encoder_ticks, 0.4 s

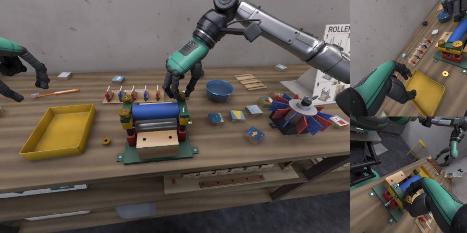R joints 97 39 -72 88 120 -87 -59, 484 -76 148, 0 0 -100, -36 93 0, 14, tips 17 34 123, 24 60 124, 6 66 124, -10 40 58, -21 40 52. L joints 137 82 -105 118 96 -71 13, 471 280 197, -1 1 -100, -91 42 1, 37, tips 15 -20 124, 24 -72 125, 6 -73 125, -10 -40 66, -22 -39 60. Torso joints 204. Base. Head -7 36. Camera 161 -11 393, 69 -10 -71, -12 -99 2
3153,2495,1226,3052,3411,1056,1375,14,17,34,123,24,60,124,6,66,124,-10,40,58,-21,40,52,3601,2978,857,3395,3145,1240,2196,37,15,-20,124,24,-72,125,6,-73,125,-10,-40,66,-22,-39,60,204,0,0,2048,1969,2453

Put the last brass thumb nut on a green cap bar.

3184,2627,1181,3264,3227,1286,1873,0,16,58,112,22,50,120,6,50,117,-11,42,57,-21,41,51,3598,2975,855,3392,3144,1243,2196,37,16,-20,124,24,-72,125,6,-73,125,-10,-40,66,-21,-39,60,204,0,0,2048,1968,2453
